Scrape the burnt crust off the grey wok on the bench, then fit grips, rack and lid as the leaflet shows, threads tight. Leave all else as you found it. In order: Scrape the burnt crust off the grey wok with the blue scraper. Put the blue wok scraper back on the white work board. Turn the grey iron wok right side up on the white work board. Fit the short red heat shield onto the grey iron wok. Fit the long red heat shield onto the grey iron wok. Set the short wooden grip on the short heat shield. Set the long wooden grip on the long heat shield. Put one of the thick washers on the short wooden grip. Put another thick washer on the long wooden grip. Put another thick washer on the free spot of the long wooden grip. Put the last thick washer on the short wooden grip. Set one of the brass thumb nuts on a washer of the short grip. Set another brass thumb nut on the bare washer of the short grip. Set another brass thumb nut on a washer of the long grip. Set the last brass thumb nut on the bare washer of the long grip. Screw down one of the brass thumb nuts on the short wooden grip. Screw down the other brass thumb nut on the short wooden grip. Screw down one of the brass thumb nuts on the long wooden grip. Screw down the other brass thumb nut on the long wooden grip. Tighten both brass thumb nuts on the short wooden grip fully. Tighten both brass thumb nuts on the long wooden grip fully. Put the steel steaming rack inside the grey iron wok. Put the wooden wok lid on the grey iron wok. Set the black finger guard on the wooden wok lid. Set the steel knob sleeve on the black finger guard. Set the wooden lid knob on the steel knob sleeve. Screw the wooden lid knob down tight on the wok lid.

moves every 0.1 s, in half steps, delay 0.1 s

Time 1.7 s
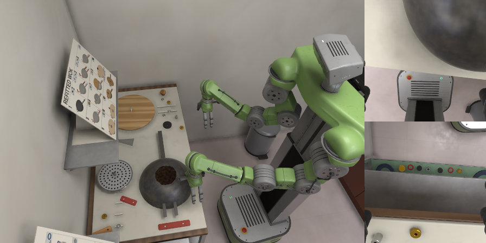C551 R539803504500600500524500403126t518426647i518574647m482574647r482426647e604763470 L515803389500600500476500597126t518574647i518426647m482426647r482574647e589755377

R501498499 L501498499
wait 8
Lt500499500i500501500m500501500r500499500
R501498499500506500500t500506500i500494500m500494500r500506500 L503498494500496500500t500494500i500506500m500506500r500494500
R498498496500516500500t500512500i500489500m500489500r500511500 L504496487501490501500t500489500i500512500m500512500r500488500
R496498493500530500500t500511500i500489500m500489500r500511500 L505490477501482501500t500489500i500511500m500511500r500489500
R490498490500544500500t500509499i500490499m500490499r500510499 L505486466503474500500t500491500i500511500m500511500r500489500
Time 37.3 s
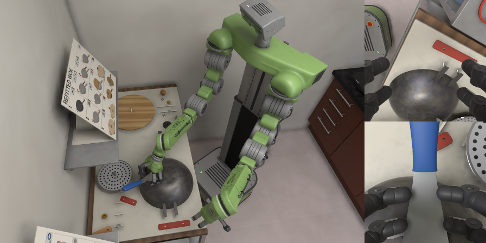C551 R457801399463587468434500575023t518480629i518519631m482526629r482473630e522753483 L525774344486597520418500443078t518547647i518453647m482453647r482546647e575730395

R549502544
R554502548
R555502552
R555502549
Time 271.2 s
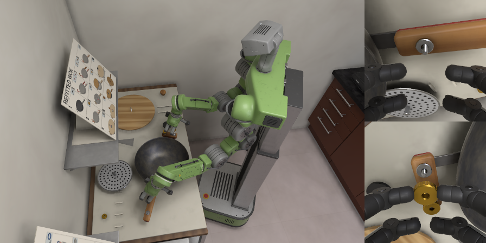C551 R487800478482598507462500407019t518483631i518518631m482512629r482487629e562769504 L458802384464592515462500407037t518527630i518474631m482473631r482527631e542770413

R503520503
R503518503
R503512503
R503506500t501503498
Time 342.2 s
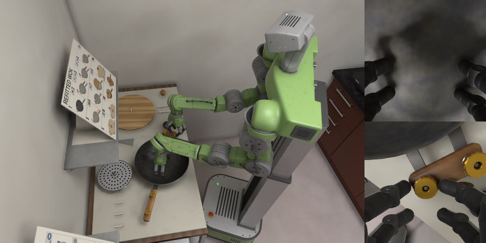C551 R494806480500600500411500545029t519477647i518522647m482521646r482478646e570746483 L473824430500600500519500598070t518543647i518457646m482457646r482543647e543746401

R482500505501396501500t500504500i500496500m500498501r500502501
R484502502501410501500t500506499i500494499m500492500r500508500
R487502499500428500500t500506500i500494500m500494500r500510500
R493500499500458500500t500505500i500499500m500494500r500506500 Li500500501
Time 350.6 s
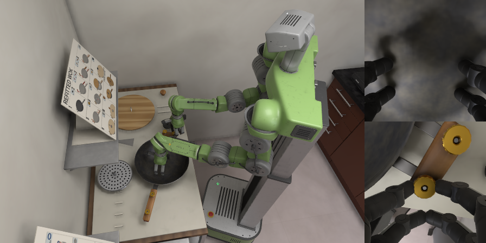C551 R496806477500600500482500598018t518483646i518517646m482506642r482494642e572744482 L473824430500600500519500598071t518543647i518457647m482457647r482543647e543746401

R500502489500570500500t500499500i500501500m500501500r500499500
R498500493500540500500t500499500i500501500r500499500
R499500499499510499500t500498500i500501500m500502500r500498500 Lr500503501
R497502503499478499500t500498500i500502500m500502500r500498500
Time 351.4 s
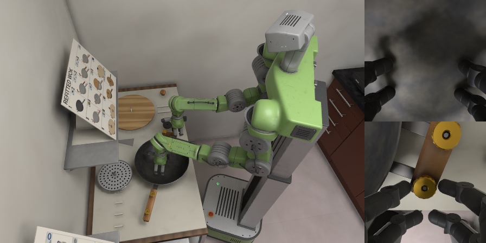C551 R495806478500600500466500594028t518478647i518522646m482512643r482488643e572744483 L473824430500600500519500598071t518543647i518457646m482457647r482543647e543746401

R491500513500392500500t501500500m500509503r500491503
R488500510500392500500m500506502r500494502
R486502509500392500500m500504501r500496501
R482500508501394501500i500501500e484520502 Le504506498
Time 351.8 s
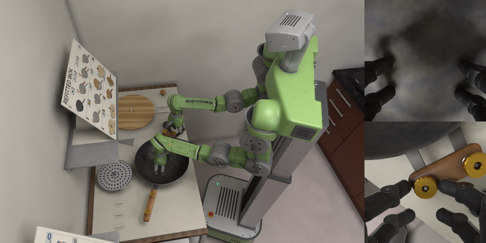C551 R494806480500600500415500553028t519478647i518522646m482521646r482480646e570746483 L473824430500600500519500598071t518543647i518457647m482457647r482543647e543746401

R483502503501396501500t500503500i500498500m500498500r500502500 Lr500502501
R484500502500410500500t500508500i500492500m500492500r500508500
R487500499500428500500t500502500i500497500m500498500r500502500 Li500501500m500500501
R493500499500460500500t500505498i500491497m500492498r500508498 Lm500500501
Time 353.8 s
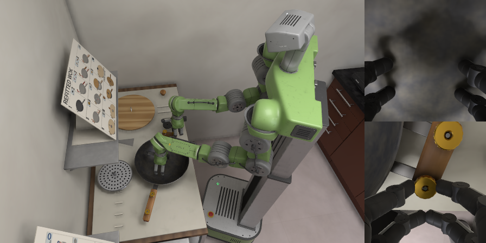C551 R496806476500600500497500600018t519483646i518518646m482506642r482494642e572744482 L473824430500600500519500598070t518543647i518457646m482457646r482543646e543747401

R498500493500542500500t500499500i500501500m500501500r500499500 Lr500501502
R499500499500510500500t500498500i500502500m500502500r500498500 L506524497
R497500503500476500500t500498500i500502500m500502500r500498500
R497502509500448500500t500496500i500504500m500507501r500493501
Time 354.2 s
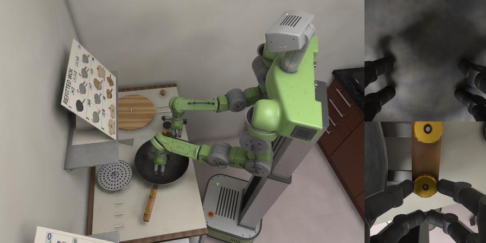C551 R496806476499600500509500600024t519481646i518520646m482508643r482492643e572743482 L473824430500600500519500598070t518543647i518457647m482457647r482543647e543747401

R496500513500422500500t500497500i500503500m500510503r500490503
R495500514500404500500i500501500m500510503r500490503
R492500514501396499500m500508502r500492502
R491502513501394499500m500505501r500495501
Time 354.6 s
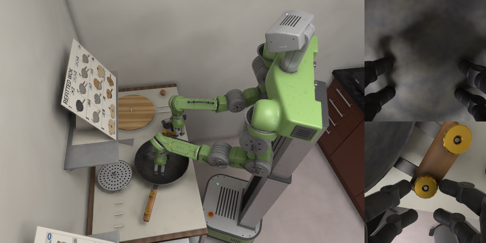C551 R495806478499600499457500590029t519478646i518523646m482518645r482482645e572745483 L473824430500600500519500598070t518543647i518457647m482457647r482543647e543747401

R486502512500392500500m500503501r500497501 Lr500500501
R486502509500392500500
R483500506500392500500
R483500503500396500500t500503500i500498500m500498500r500502500
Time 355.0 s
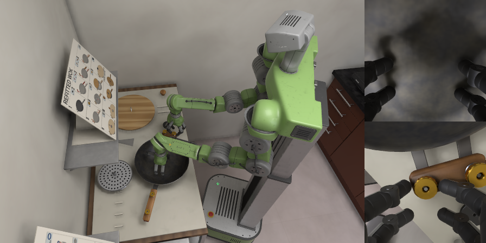C551 R493807480500600500404500527029t519478646i518523646m482522647r482478647e569747483 L473824430500600500519500598070t518543647i518457647m482457647r482543647e543747401

R484500502500410500500t500508500i500492500m500492500r500505500e486516500 Le504506498
R489502500500430500500t500505500i500490500m500495500
R493502499500460500500t500505500i500499500m500495500r500505500
Rt499500500i500501499m500495500r500505500
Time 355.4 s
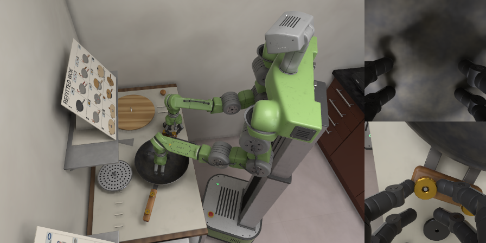C551 R490806480500600500403500478021t519482647i518519648m482516647r482483647e566750483 L473824430500600500519500598070t518543647i518457647m482457647r482543647e543746401

Rr500505500
Rt500506498i500489497m500494498r500506498 Li500502500
R497500500500502500500t500511496i500481495m500489495r500511495
R499500501500506500500t500515494i500476491m500484492r500516492
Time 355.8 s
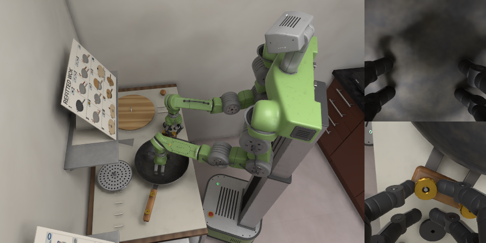C551 R490806480500600500403500477019t518483647i518519647m482508645r482491645e566750483 L473824430500600500519500598070t518543647i518457647m482457647r482543646e543746401

R503500500500526500500i500478491r500512494
R507500501500550500500t500516493i500478491r500510495
R511500500500576500500
R513500498500594500500t501514495i500481493m500493497r500507497
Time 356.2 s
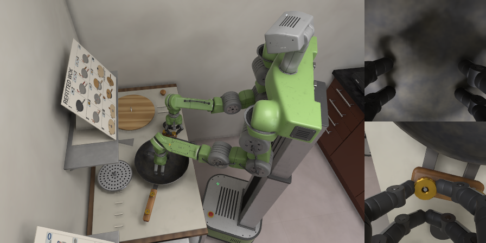C551 R492806480500600500400500509018t518484646i518518647m482505643r482494643e568748483 L473824430500600500519500598070t518543647i518457647m482457646r482544646e543746401

R514500494500604500500t500512496i500482494m500495498r500505498
R514502491499606499500t500513495i499480493m500493497r500507497 Lr500499502
R512502490499608499500t500515494i499478491m500491496r500509496 Li500501500
R509500487501608499500i499476490m500490495r500510495e508490497
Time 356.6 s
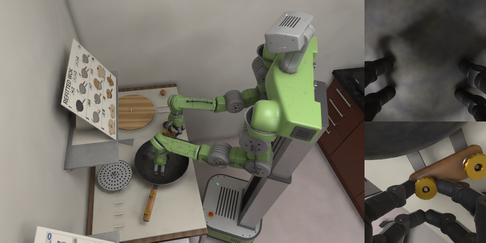C551 R495807479500600499433500574018t518484647i518518647m482506643r482494643e571745483 L473824430500600500519500598070t518543647i518457646m482457647r482543647e543746401

R507500484501608499500i499477490e507492496 Lr500499501
R504502484499604499500t500511495i499482493m500492496r500508496
R501502487499590499500t500504499i500494498m500497499r500503499
R501502490500570500500t500499500i500501500m500501500r500499500
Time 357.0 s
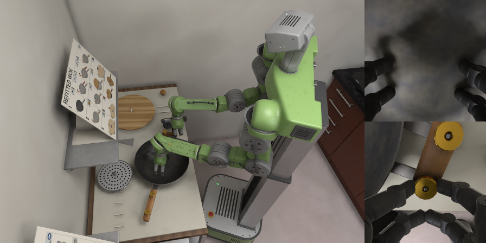C551 R496807476500600500498500600019t518484647i518518647m482506643r482494643e572743482 L473824430500600500519500598071t518543647i518457646m482457646r482543647e543746401

R500500494500540500500t500499500m500501500r500499500
R500502497500510500500t500499500i500502500m500502500r500498500
R497500503500478500500t500498500i500502500m500502500r500498500
R497500509500450500500t500495500i500505500m500508501r500492501
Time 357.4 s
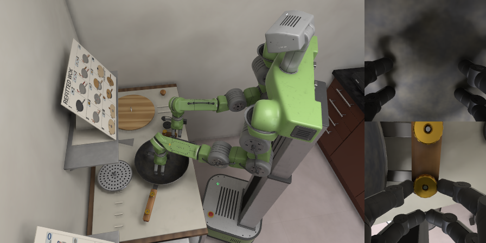C551 R496807475500600500513500599022t518482647i518520647m482508644r482492643e572742482 L473824430500600500519500598070t518543647i518457646m482457646r482543646e543746401

R496500513500422500500t500495499m500511502r500489502 Li500502501
R495502514500404500500t500498499i500501499m500511502r500490502
R492500514500394500500m500508502r500493502
R491500513500392500500
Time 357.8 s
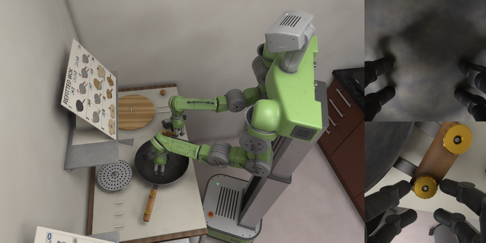C551 R495807478500600500458500591030t518477646i518523647m482518645r482481645e572744483 L473824430500600500519500598070t518543647i518457647m482457647r482543646e543746401

R488500510500392500500m500503501r500497501e489520503 Le504506498
R485500508500394500500 Lm500501501
R483502506500394500500
R482500505500396500500t500502500i500498500m500497500r500503500
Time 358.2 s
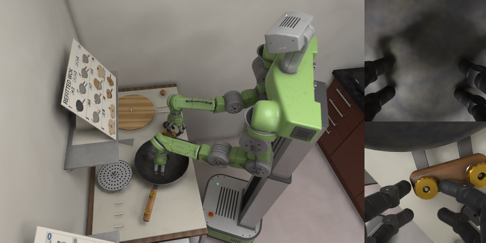C551 R493806480500600500407500537029t518477646i518523646m482522647r482478647e570748483 L473824430499600500519500598070t518543647i518457647m482457647r482543646e543746401

R484502502501410501500t500508500i500492500m500493500r500508500
R487500499501428501500t500510500i500490500m500495500r500505500 Li500502500
R493500499500458500500t500504500i500495500m500495500r500505500
Rt500499500i500501500m500495500r500505500
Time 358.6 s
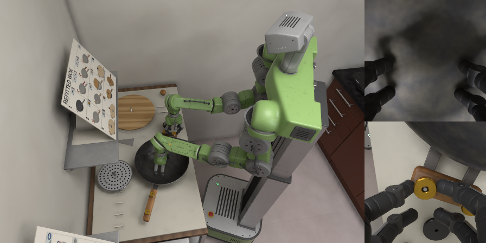C551 R490806480500600500402500479021t518482647i518519648m482517647r482483647e567749483 L473824430500600500519500598070t518543647i518457647m482457647r482543646e543746401

Rt500507497i500491496m500493497r500507497
Rt500512495i500483493m500487494r500513494
Rt500516494i500477491m500484492r500516492
Ri500478491
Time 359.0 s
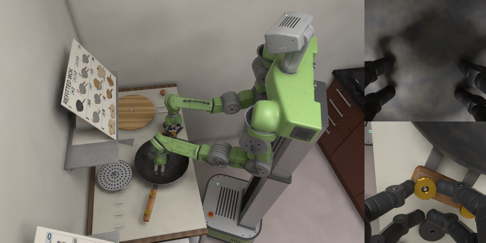C551 R490807480500600500403500477019t518483646i518518647m482506643r482494643e567749483 L473824430500600500519500598070t518543647i518457647m482457647r482543646e543746401

R500500500500514500500m500491496r500509496
R504500501500538500500
R508500500500566500500t500510496i500484495m500497499r500503499
R513500498500588500500t500507498i500490497m500501501r500498501
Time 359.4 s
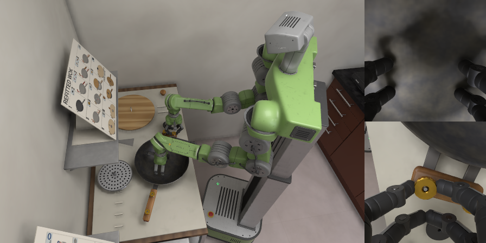C551 R491807481500600500400500501018t518484647i518518647m482506643r482494643e568748483 L473824430500600500519500598070t518543647i518457647m482457647r482543646e543746401

R513502495500600500500t500508497i500488496r500500501
R512502493499606499500t500509497i500486495m500498499r500503499e513492498 Lr500498501
R512502490499608499500t500511496i500484494m500495498r500505498e513494498
R511502488499608499500t501512495i500482493m500493497r500507497 Le504514498
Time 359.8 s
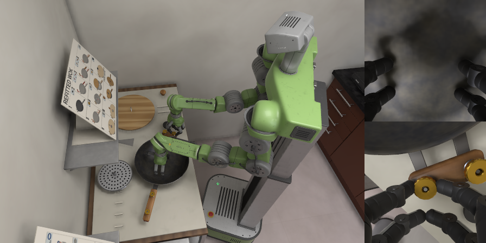C551 R494807480500600499420500560019t518484647i518518647m482507643r482493643e570747483 L473824430500600500519500598070t518543647i518457647m482457647r482543646e542746401

R508502486501606499500t501513495i500480492m500492496r500508496
R505502486501606499500t500515494i500478491m500490495r500510495
R502500486500598500500t500507497i500489496m500495498r500505498
R501500487499582499500t499500500i500500501m500500501r500499500
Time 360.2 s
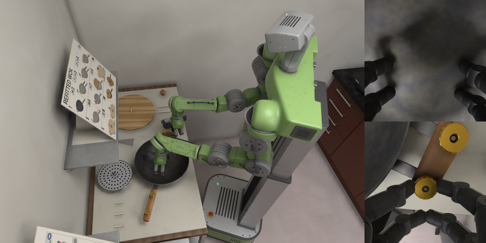C551 R496807477500600500482500598018t518484647i518518647m482506643r482494643e572744482 L473824430500600500519500598070t518543647i518457647m482457647r482543646e543746401

R500502492499556499500t500499500i500501500m500501500 Lm500501500
R498502496500526500500t500499500i500502500m500502500r500498500
R497500500500494500500t500498500i500502500m500503500r500498500
R497500506500464500500t500497500i500503500m500503500r500497500 Lr500498502
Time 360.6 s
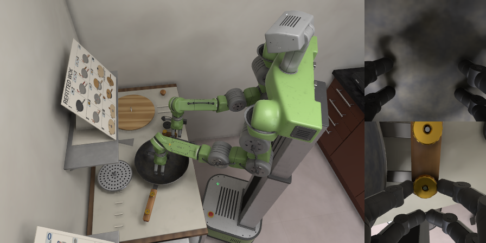C551 R496807475500600500512500599023t518481647i518520647m482508644r482492643e572742482 L473824430500600500519500598070t518543647i518457646m482457646r482543646e543746401

R496500510500436500500t500495500i500505500m500510502r500490502 Lm500501501
R496500513500412500500t500497499i500502499m500511502r500489502
R495500514500398500500m500510502r500490502
R492500514500392500500
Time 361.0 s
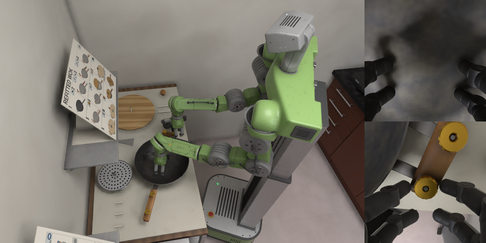C551 R495806478500600500457500591030t518477646i518523646m482519646r482481645e572744483 L473824430500600500519500598070t518543647i518457646m482457646r482543647e543746401

R489502512500392500500m500503501r500496501
R485502510500394500500
R483502509500394500500 Lr500498501
R483500506501392501500m500501500 Lm500502501
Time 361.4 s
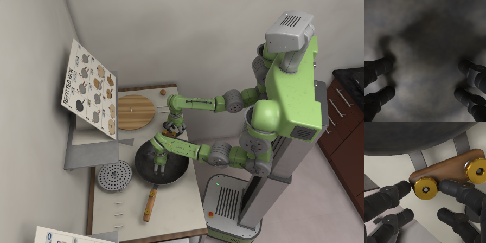C551 R493807480500600500411500546029t518477646i518523646m482522646r482478646e570746483 L473824430500600500519500598070t518543647i518457646m482457646r482543647e543746401

R484500502501402501500t500504500i500495500m500495500r500505500
R487500499500418500500t500510500i500490500m500490500r500510500
R490500499500444500500t500502500i500497499m500496499r500503499
R494502500500474500500t500504498i500491497m500492497r500508497
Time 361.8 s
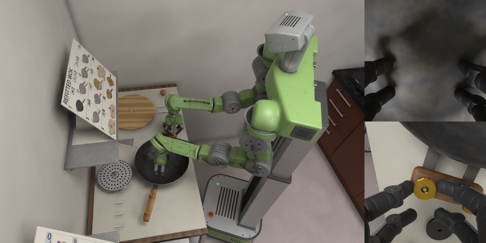C551 R490807480500600500402500480021t518482647i518519647m482515646r482484646e567748483 L473824430500600500519500598070t518543647i518457646m482457646r482543647e543746401

Rt500509496i500484493m500487494r500513494
R500500500t500512495i500481492m500485493r500515493
Rt500513495i500481493m500488495r500512495
Rr500508497
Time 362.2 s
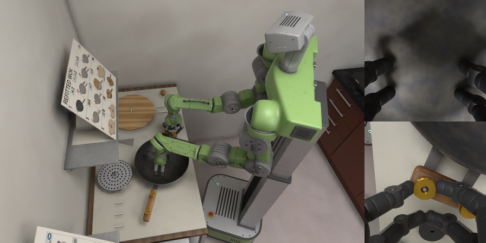C551 R490807480500600500403500477019t518483645i518518646m482506642r482494641e567748483 L473824430500600500519500598070t518543647i518457646m482457646r482543647e543746401

R501500499500514500500r500507498
R506500500500536500500e504508501 Le504508498
R508500500499564499500
R513500498499588499500t501508498i500487496m500498500r500502500
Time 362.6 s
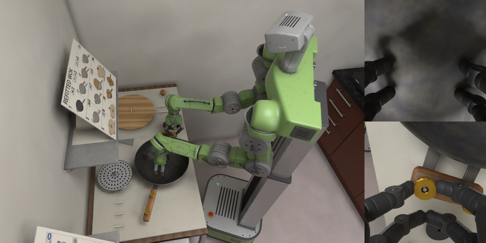C551 R491807480500600500400500493018t518483645i518517646m482506642r482494642e567749483 L473824430500600500519500598070t518543647i518457646m482457646r482543647e543746401

R514500497500602500500t501509497i500485495m500496499r500504499
R515500492500606500500t500511496i500482493m500494497r500506497
R512500490500606500500t500512495i500480492m500491496r500508496
R509500487499606499500m500492496e508488497
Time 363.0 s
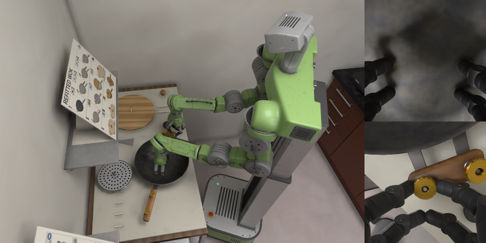C551 R494807480499600500420500560018t518483646i518518646m482506643r482494643e570747483 L473824430500600500519500598070t518543647i518457646m482457646r482543647e543746401

R508502486499608499500e507492496
R505500483499608499500
R504500484500598500500t500506498i500490497m500496499r500504499
R501500487500582500500t500499500i500499500m500499500r500501500
